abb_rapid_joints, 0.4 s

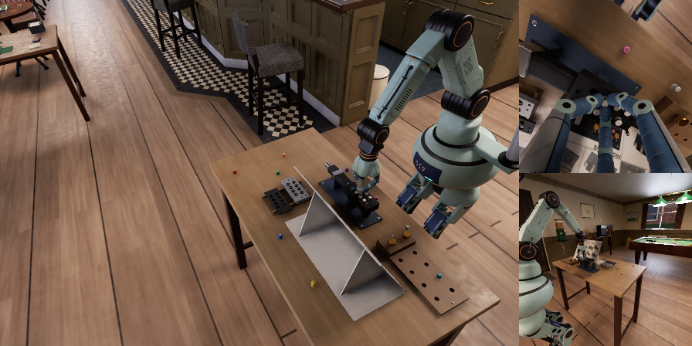R joints -7 22 112 -2 38 -87, 434 59 107, 0 0 -100, -9 100 0, 7, tips 0 -12 146, 10 5 146, -10 6 147. Torso joints 277. Base. Camera 1058 739 1003, -24 -70 -67, -92 39 -8
MoveAbsJ [-7.4,22.3,112.1,-1.6,37.7,-86.5], vmax, fine, tool0;
g_MoveTo 6.9;
Set_thumb [0.0,-11.7,146.3];
Set_index [9.7,5.5,146.4];
Set_middle [-10.1,5.5,146.7];
Set_torso [277.2];
Set_base [0.0,0.0,0.0];

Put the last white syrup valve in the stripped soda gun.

MoveAbsJ [-7.4,22.5,112.2,-1.6,37.3,-86.6], vmax, fine, tool0;
g_MoveTo 0.0;
Set_thumb [0.0,-3.2,141.9];
Set_index [-0.5,-0.8,140.6];
Set_middle [0.7,-1.5,140.2];
